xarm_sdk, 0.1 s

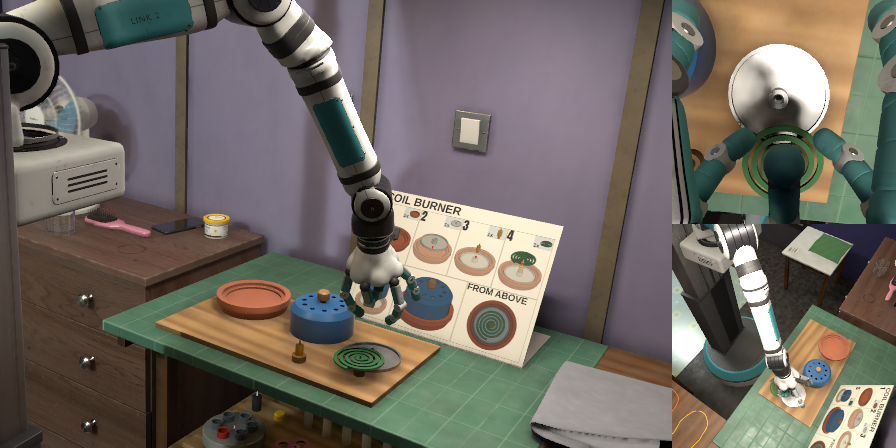R 608 -329 118, 29 1 -96, -76 -60 -24, 79, tips 0 -90 147, 86 -28 147, 18 25 147, 13 -17 93, -29 -10 147. Camera -657 -825 693, 87 41 -29, 44 -89 7
arm.set_servo_cartesian([608.0, -329.4, 118.2, -166.0, -10.0, -54.2])
arm.set_gripper_position(426)
arm.move_thumb(0.0, -90.2, 146.5)
arm.move_index(85.5, -27.8, 146.7)
arm.move_middle(18.4, 25.2, 147.2)
arm.move_ring(12.7, -17.4, 93.2)
arm.move_little(-29.2, -9.8, 147.2)

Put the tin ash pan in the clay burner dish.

arm.set_servo_cartesian([614.8, -326.7, 100.1, -166.0, -10.0, -54.3])
arm.set_gripper_position(424)
arm.move_thumb(0.0, -89.8, 146.7)
arm.move_index(85.5, -27.9, 146.7)
arm.move_middle(18.3, 24.9, 147.1)
arm.move_ring(12.7, -17.4, 92.9)
arm.move_little(-28.9, -9.8, 147.1)
